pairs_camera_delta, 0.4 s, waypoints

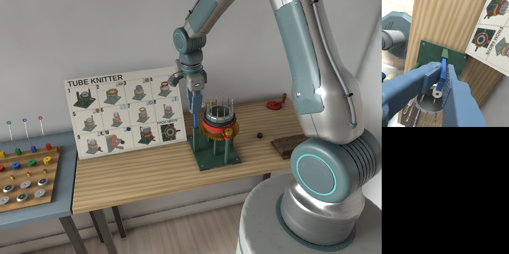R 12 -61 966, 6 80 60, -26 -56 78, 8. Base. Camera 727, -3 -80 -60

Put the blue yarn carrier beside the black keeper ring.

position x=+0 y=+3 z=+3 rotation rx=+0.5 ry=+0.0 rz=+0.0 grip=+14 | base forward=+0 left=+0 turn_left=+0.0
